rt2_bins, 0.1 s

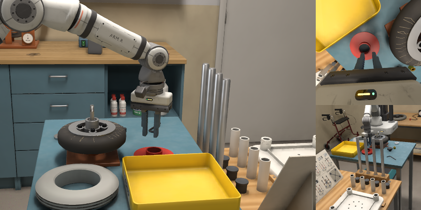R 713 205 85, 0 0 -100, -90 43 0, 22. Base. Camera 511 -932 534, 18 94 -30, 98 -18 4

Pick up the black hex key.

0 127 130 128 129 129 90 204 128 128 128
